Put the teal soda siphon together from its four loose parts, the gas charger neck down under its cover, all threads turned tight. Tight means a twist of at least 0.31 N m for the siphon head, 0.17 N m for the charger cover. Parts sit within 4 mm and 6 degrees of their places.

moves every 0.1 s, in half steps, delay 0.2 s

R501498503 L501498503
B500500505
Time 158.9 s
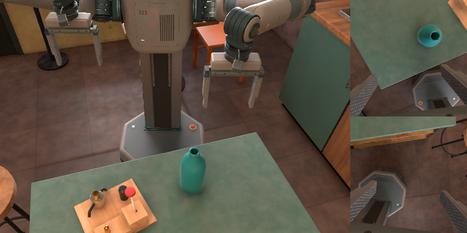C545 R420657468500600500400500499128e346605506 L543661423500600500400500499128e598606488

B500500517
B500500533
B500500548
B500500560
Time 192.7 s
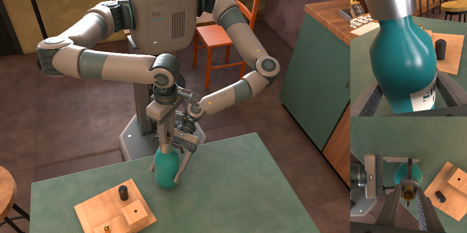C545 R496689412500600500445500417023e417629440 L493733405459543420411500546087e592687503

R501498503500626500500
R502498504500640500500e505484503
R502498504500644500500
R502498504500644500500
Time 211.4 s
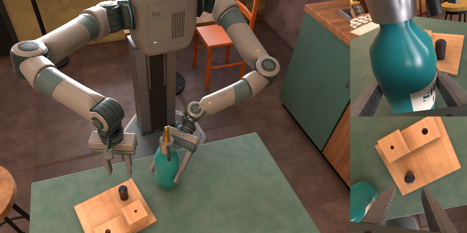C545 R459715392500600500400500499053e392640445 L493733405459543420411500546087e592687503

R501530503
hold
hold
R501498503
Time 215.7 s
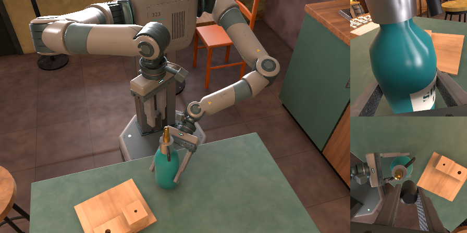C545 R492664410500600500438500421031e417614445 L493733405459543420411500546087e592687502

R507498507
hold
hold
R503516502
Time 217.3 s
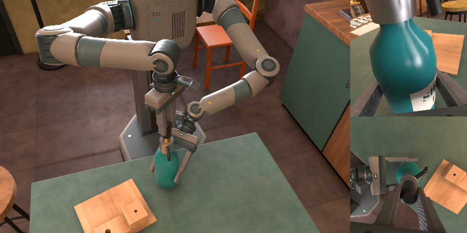C545 R497679412500600499443500418031e417621442 L493733405459543420411500546087e592687502

hold
R501508503500546500500e502494501
R501508503500592500500e503490502
R501506503501626498500e505484503
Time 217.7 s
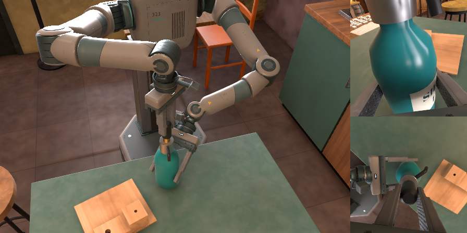C545 R497679412500600500438500421031e418621442 L493733405459543420411500546087e592687502

R502502504500638500500
R502502504500642500500
R502502504500644500500e505482506
R501502503501644498500
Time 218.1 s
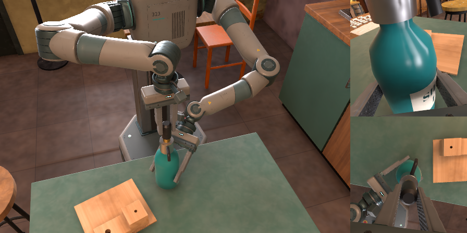C545 R496679412500600500401500485031e417618443 L493733405459543420411500546087e592687502

R502502504501644498500
R502500504501644498500e507478507
R502500504501644498500
R502500504501644498500
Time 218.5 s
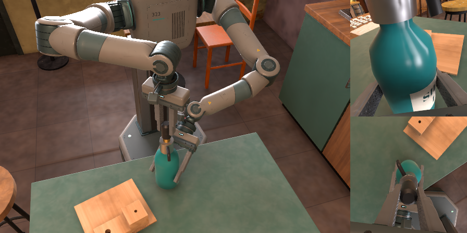C545 R496680412500600500422500562031e418614445 L493733405459543420411500546087e592687502

R502500504500644500500e512476508
R501500503500644500500
R502500504500644500500
R501500503500644500500e514472512
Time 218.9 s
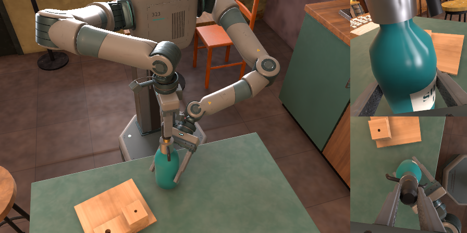C545 R496680412500600500494500600031e418609446 L493733405459543420411500546087e592687502

R502500504500644500500
R502500504500644500500
R502500504500644500500e518470512
R502498504500642500500
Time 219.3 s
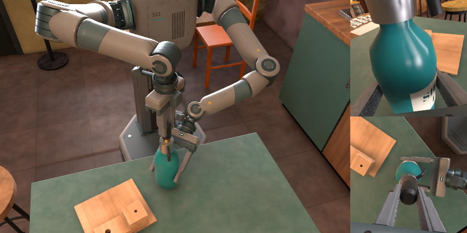C545 R496680412500600500570500572031e420604449 L493733405459543420411500546087e592687502

R502498504501642498500
R502498504501644498500e520468516
R502498504501644498500
R502498504500644500500
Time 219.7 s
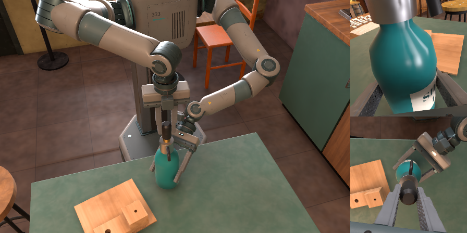C545 R496680412500600500600500497031e422598451 L493733405459543420411500546087e592687502

R502498504500642500500
R501498503500642500500e531464521
R501498503500642500500
R501498503500644500500
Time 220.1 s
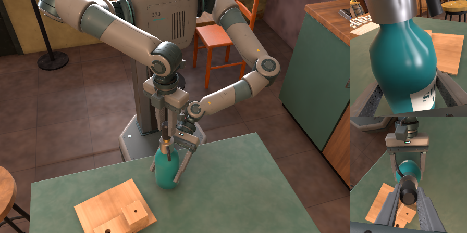C545 R497680412500600500565500424031e425592455 L493733405459543420411500546087e592687502

R502498504500636500500
R502498504500598500500
hold
R501496503
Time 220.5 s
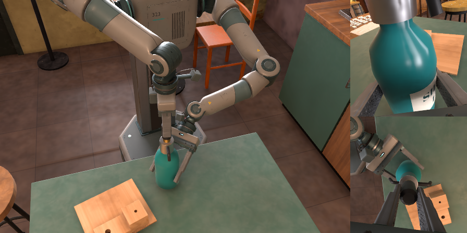C545 R497680412500600500495500400031e430586460 L493733405458543420411500546087e592687502

hold
R501496503500502500500
hold
hold
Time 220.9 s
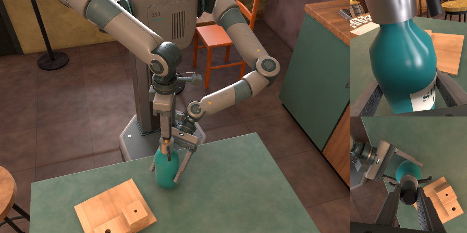C545 R496680412500600500487500401031e431585460 L493733405459543420411500546087e592687502

hold
R501498503500496500510
R501498503500486500500e492520483
R501498506500448500500e466556457
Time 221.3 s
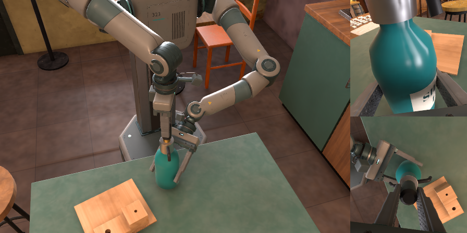C545 R497680412500600500487500401041e431585460 L493733405459543420411500546087e592687502

R501498506500406500500e445596436
R499498502500376500500e446606437
R497498498500364500500
R498498499498362499500
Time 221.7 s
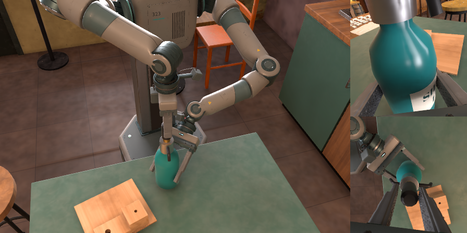C545 R497680412500600500530500405041e423596452 L493733405459543420411500546087e592687502

R502496504498360499500
R501496506498358499500
R499498504500358500500
R501500503499358502500e501532484
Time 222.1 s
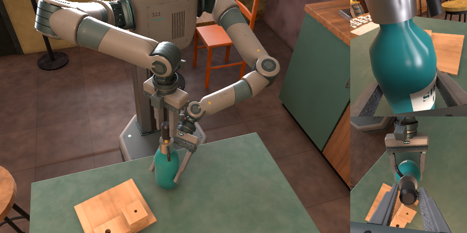C545 R497680412500600500590500456041e419605448 L493733405459543420411500546087e592687502

R501498503499358502500
R502498504500358500500
R502498504500358500500
R501498503500358500500e500528490
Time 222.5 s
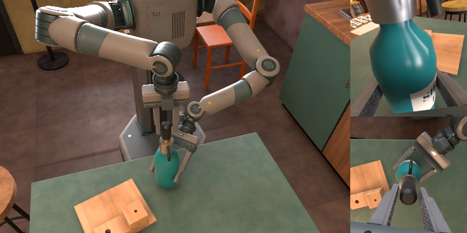C545 R497680412500600500593500536041e418610446 L493733405459543420411500546087e592687502

R501498503498358499500
R501498503500358500500
R502498504500358500500e506520492
R501498503500360500500e506512495
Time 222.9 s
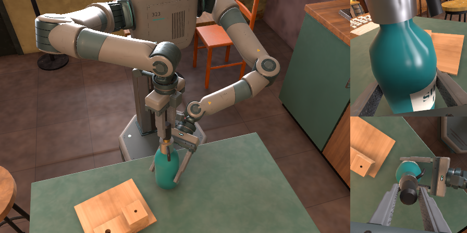C545 R497680412500600500537500593041e417614444 L493733405459543420411500546087e592687502

R502496504500362500500
R499496504500362500500
R501498503500360500500
R501498503500360500500e506522492
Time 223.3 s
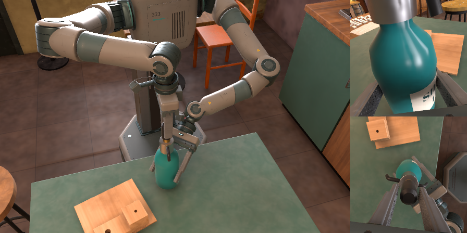C545 R497680412500600500458500591041e417617444 L493733405459543420411500546087e592687502

R501498503498358499500
R502498504498358499500
R501498506499358502500
R502498504499358502500e507522493
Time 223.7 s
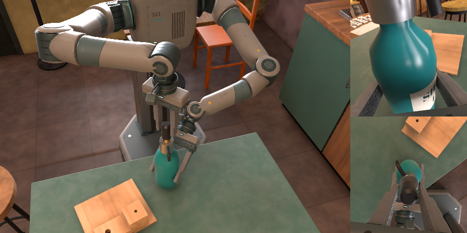C545 R496680412501600500405501531041e417620442 L493733405459543420411500546087e592687502

R502498504499358502500
R501498503500358500500
R501498503500364500500e506516495
R501498503500400500500
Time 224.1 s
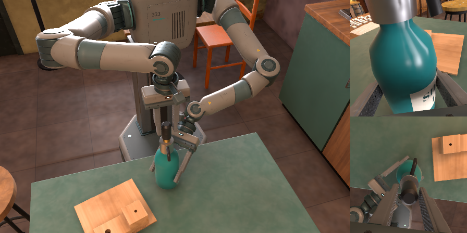C545 R497680412500600500418500443041e417624441 L493733405459543420411500546087e592687502

R501498503500444500500
hold
hold
hold
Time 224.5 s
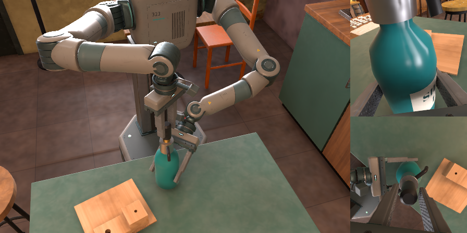C545 R496680412500600500442500419041e417625441 L493733405459543420411500546087e592687502

hold
R502496504498502499486
R502496504498514499500
R501496503500552500500
R501496503500594500500
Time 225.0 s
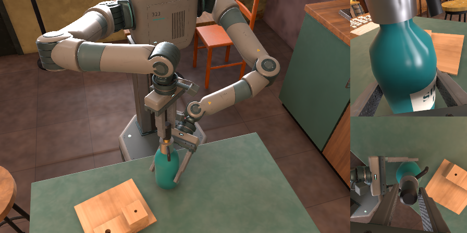C545 R497680412501600500440500420031e417625441 L493733405459543420411500546087e592687503

R502496504500624500500e505486503
R501498506500638500500
R501498506500642500500
R502498504502642501500e507484505
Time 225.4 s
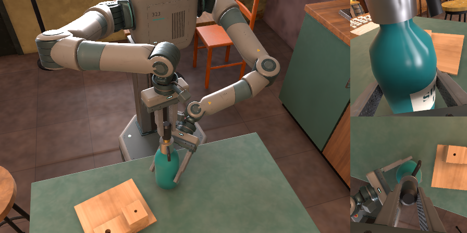C545 R497680412501600500405500469031e417623442 L493733405459543420411500546087e592687503

R501498503502642501500
R501498503502644501500
R501498506500644500500e505480506
R501498506500644500500
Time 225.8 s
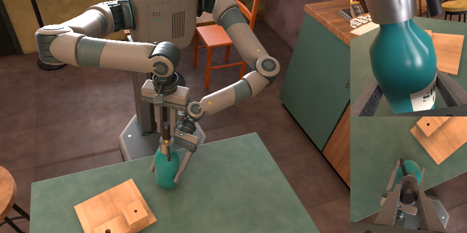C545 R497680412500600500413500549031e417620442 L493733405458543420411500546087e592687503

R501498506501642498500
R502498504501642498500e508478506
R501498503501644498500
R502498504501644498500
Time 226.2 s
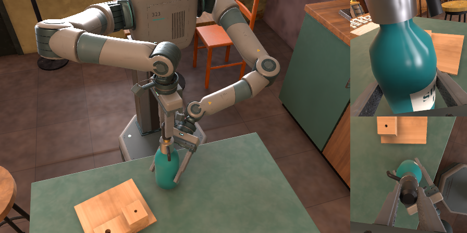C545 R496680412500600499477501597031e417616444 L493733405458543420411500546087e592687503

R502498504501644498500
R502498504500642500500e512476508
R502498504501642498500
R502498504501644498500
